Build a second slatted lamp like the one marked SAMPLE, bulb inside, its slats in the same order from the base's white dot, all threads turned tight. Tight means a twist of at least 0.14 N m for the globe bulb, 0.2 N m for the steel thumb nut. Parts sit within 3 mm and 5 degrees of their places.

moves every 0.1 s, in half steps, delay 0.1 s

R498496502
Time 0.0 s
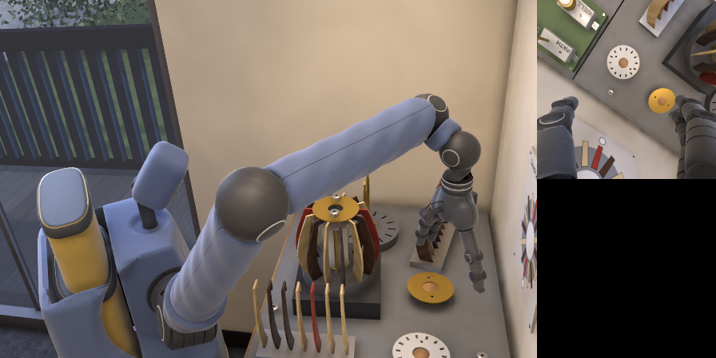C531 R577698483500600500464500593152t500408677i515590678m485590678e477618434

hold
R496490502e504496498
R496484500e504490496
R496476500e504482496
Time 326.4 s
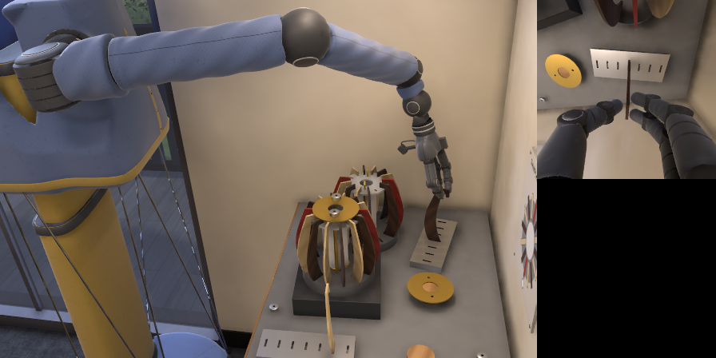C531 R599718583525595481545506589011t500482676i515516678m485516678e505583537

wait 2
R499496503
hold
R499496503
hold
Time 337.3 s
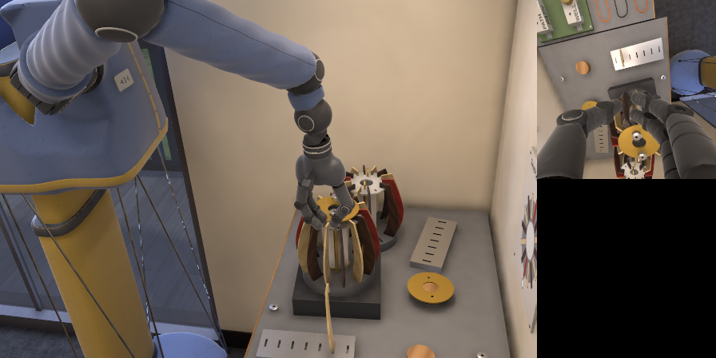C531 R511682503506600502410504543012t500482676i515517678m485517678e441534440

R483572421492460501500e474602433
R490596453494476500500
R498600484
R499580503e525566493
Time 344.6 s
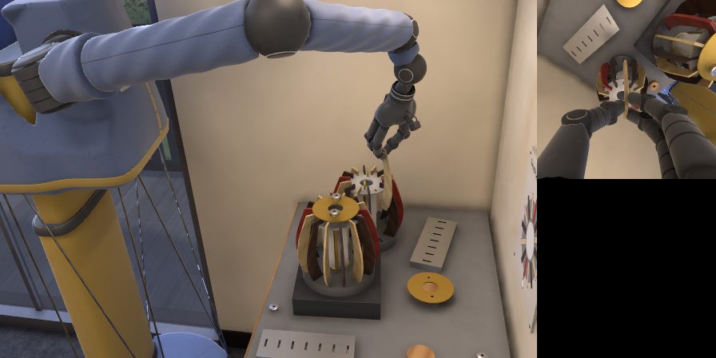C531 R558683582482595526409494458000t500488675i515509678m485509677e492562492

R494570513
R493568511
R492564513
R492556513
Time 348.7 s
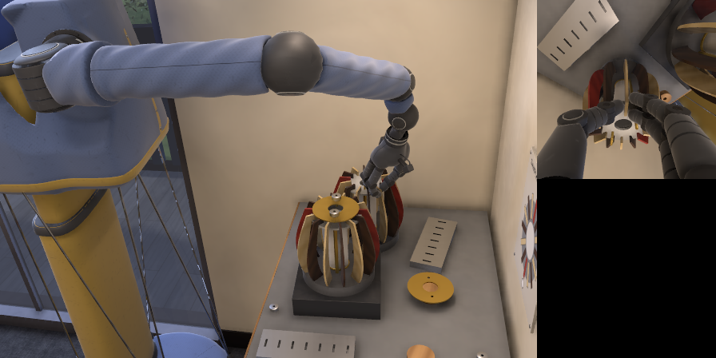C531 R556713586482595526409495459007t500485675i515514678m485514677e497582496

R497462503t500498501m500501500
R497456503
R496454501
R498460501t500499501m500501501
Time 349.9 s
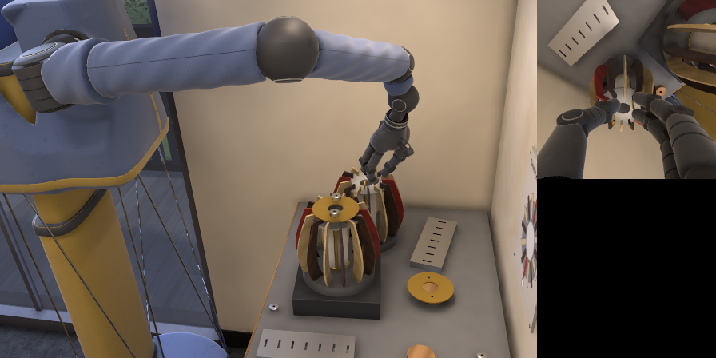C531 R556701586482595526409495459030t500473681i515525681m485525682e495575494

R499498503t500443494i500552496m500556496
Rt500464492i500537493m500540493
Rt500482495i500521495
Rt500494497
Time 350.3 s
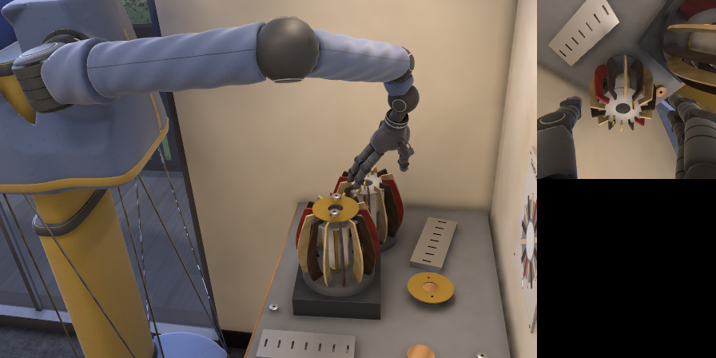C531 R556701586482595526409494459151t500412678i515584680m485586680e496575494

Rt500498499
R499488503t500507500i500493500m500493500
R499468503t500512500i500488500m500488500
R500448494497500499500t500512500i500489500m500488500
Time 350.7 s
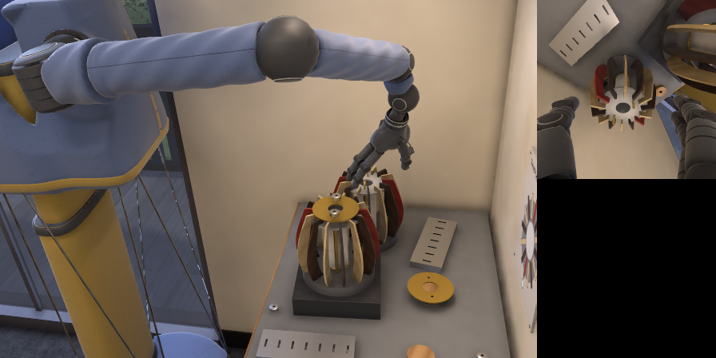C531 R556700586482595526409495459151t500412677i515585679m485586678e495575494

R509434471495498498500t500504500i500501500m500500501
R521436444492496494500t500509503i500494502m500493502
R534456416488494491500t500500499i500497500m500497500e487450494
R540478397486492490500t500500499i500498499m500498499
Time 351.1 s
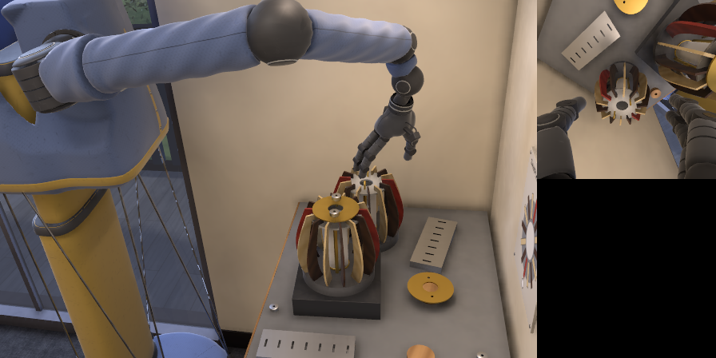C531 R560688577485596522410496457132t500423679i515578680m485577680e493566492

R544490391484492491500t500499498i500500498m500500498
R542496392483492489500t500505501i500498500m500497500
R542500392483490489500t500518502i500487502m500486502
R541508394485492488500t500500499i500499500m500501500
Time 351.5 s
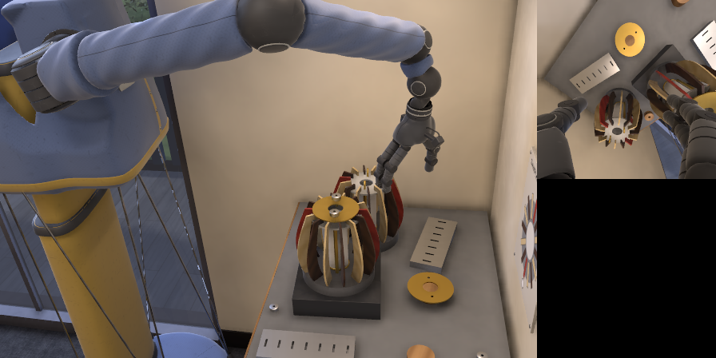C531 R570686553491599511412498452127t500425677i515575679m485574678e490558489

R539528399485492488500m500504499e499522485
R534556410486494490500t500490498e504552482
R524588436488496491500i500503499
R515608463494496494500t500499500e516596492
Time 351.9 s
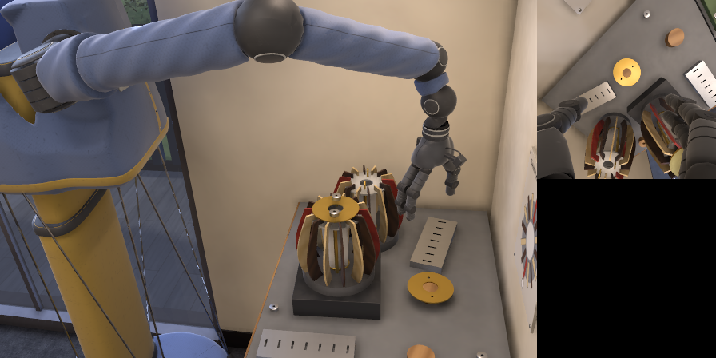C531 R578695532498600502415499447129t500423676i515574678m485575678e489561485

R505616485e515604495
R499618496
R497618503
R496618506
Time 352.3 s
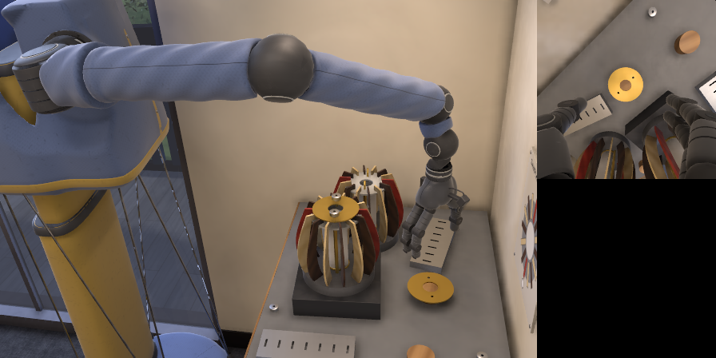C531 R580720528499600500416499446130t500423676i515575678m485575678e492580484

R496614506
R498598505
R497570503
R497542503
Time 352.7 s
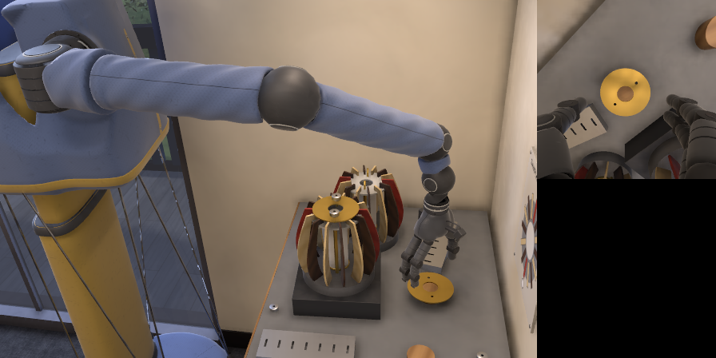C531 R580743528499600500416499446130t500423676i515575678m485575678e494596488

R497516503
R497504503
hold
hold
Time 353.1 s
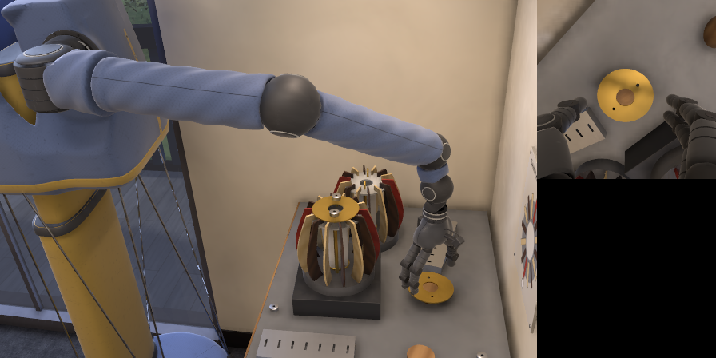C531 R580747528500600500416500446130t500423676i515575678m485575678e495600489

R499508503500490500500e501520510
R499520503500480500500e501538510
R499534503500476500500
R499542503500476500500
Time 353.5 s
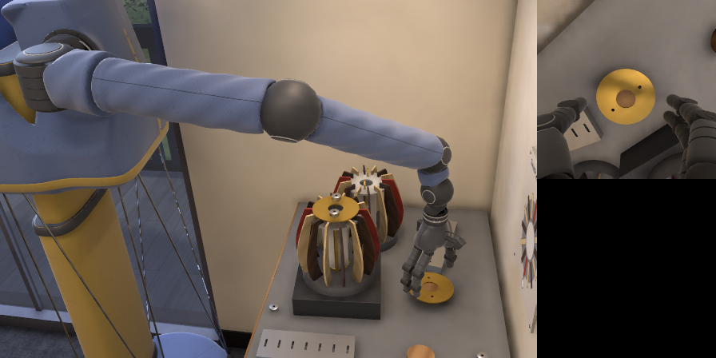C531 R580750528500600501421500438130t500423676i515575678m485575678e495603490

R501536504499484498500
R499528503
R496514501
hold
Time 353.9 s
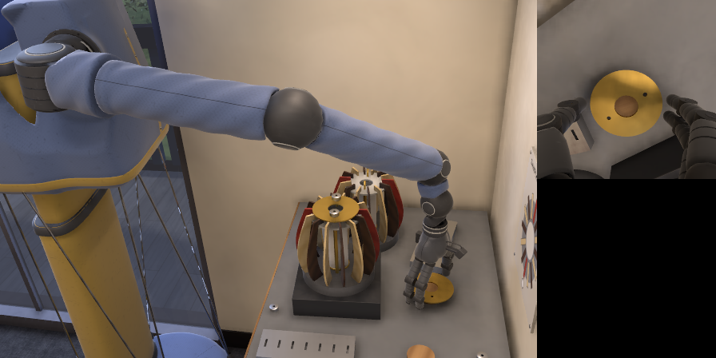C531 R580758528500600500428500431130t500423676i515575678m485575678e495609493

hold
hold
R499498503t500505500i500496500m500496500
Rt500513500i500488500m500488500
Ri500488500m500488500
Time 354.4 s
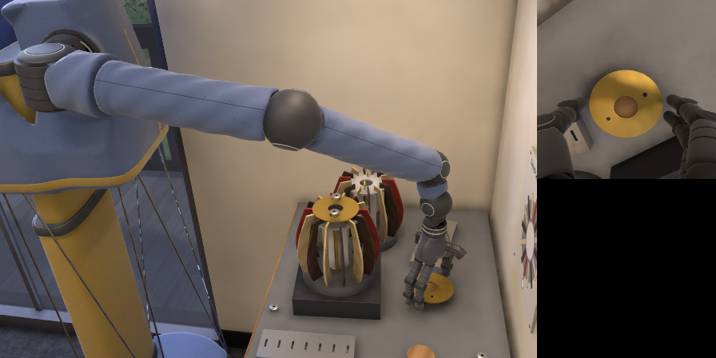C531 R580758528500600500428500431128t500424676i515575678m485575678e495609493

Rt500502501i500498501m500498501
Rt500505501i500497501m500497501
Rt500513502i500492502m500492502
Rt500514501i500490501m500490501
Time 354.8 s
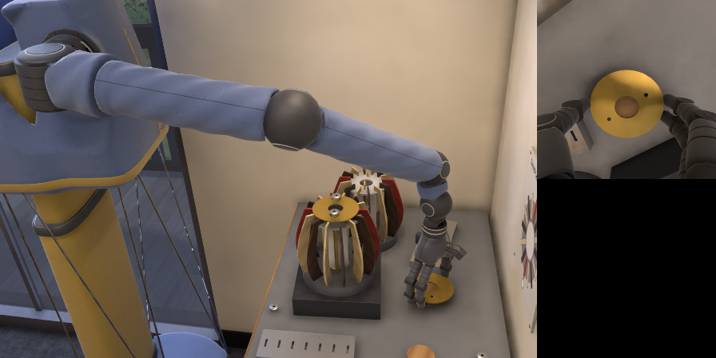C531 R580758529500600500428500431115t500431677i515568679m485568679e495609493

Rt500517500i500487500m500487500
R496496501
R496486501i500487500
R499474503
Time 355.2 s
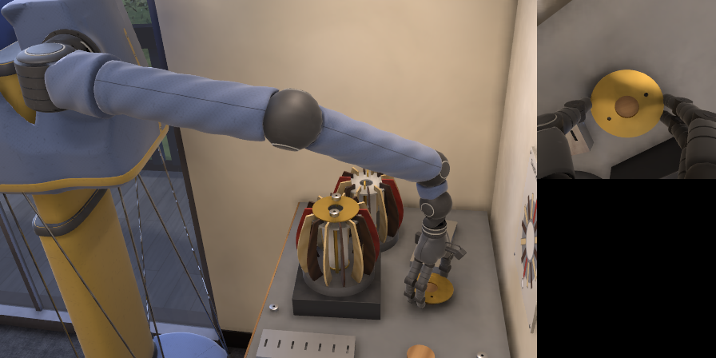C531 R580758529500600500428500431111t500433677i515566678m485566678e495609492

R499470503
R496474501
R496484501
hold
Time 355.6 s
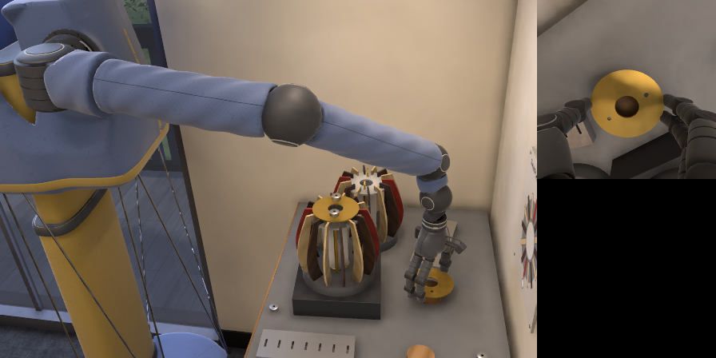C531 R580753529500600500428501431111t500433677i515566678m485566678e495606491

hold
hold
hold
R498470501
R499442503
